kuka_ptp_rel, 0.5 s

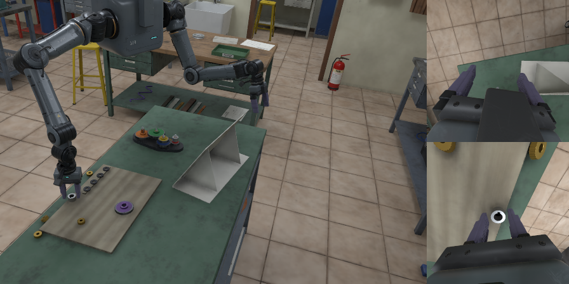R joints 70 79 -122 81 -38 3 -42, 299 -606 40, 0 0 -100, -68 -73 0, 43. L joints 24 0 11 92 -7 -96 -3, 609 311 226, 34 0 -94, 0 -100 0, 94. Torso joints 611. Base. Camera 1355 -1163 1031, -48 69 -54, 79 61 8

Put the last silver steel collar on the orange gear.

R: PTP_REL {A1 -0.63, A2 -0.45, A3 -0.09, A4 -0.39, A5 0.85, A6 0.11, A7 0.22}
R: GRIP(4.7)
